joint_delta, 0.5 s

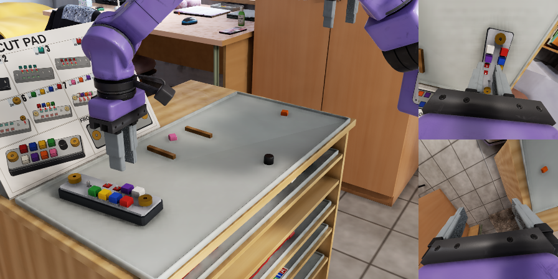R joints 105 42 91 98 60 123 -166, 500 -160 228, 0 0 -100, 0 100 0, 94. L joints 154 35 -40 90 5 -56 -6, 378 620 99, 0 1 -100, -39 92 0, 22. Torso joints 680. Base. Camera -256 939 469, 70 -57 -43, -63 -77 -1

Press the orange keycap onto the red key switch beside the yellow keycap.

R500500500500500500501500 L509494496498505484504500 B500500502
